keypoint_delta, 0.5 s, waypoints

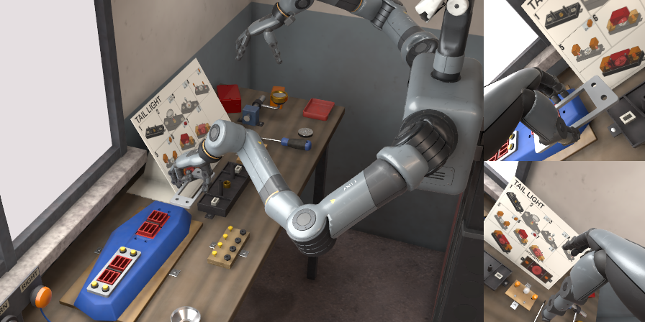R 55 822 1749, 0 100 0, -96 0 28, 96, tips 17 -13 122, 29 106 123, 6 107 125, -18 107 121. L -126 1048 1432, -1 100 1, 92 2 -39, 56, tips 16 -10 124, 27 -83 125, 6 -83 125, -14 -43 57. Base. Camera 1181, 0 56 83, 100 -1 0

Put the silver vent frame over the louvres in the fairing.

R500500500t500500500 L400509440486499507513500494t501492500i500503500m500504499r500500500 B500500500
